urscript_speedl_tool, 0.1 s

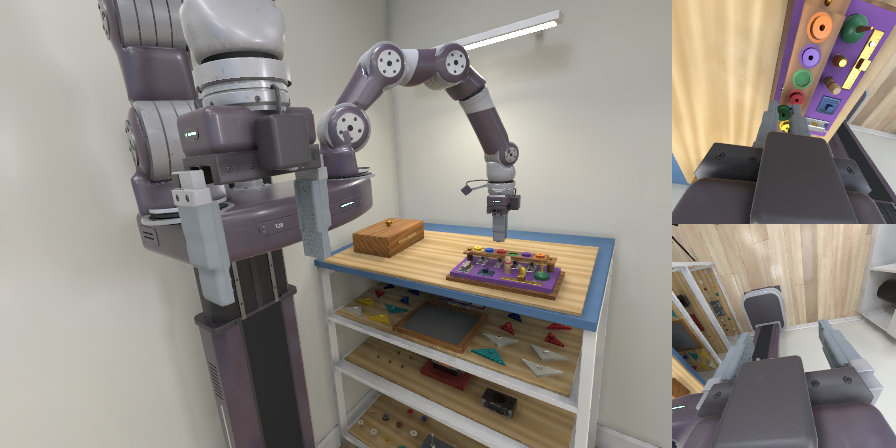R -63 90 261, 0 100 0, -66 0 -75, 94. L 430 293 880, 0 100 1, -61 1 -79, 19. Base. Camera 405, -3 23 97, 99 11 0

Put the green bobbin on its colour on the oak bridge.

speedl(in_tool([0.000, 0.000, 0.000, 0.00, 0.00, 0.00]), a=5) # right
rq_move(0) # right
speedl(in_tool([0.111, 0.049, 0.047, 0.02, 0.00, 0.13]), a=5) # left
rq_move(216) # left
set_base([0.000, 0.000, 0.00])
